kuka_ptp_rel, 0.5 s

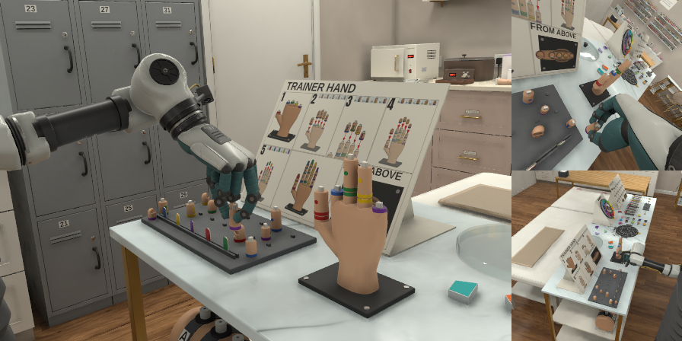R joints 5 11 94 -22 -81 63, 430 -386 97, 0 0 -100, 47 -89 0, 9, tips 15 35 124, 24 59 125, 6 59 125, -10 43 56, -22 42 51. Torso joints 453. Base. Camera 44 -962 331, 58 78 -24, 79 -61 -5

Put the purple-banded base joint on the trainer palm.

PTP_REL {A1 2.15, A2 15.98, A3 4.58, A4 21.39, A5 0.83, A6 -12.26}
GRIP(0.0)
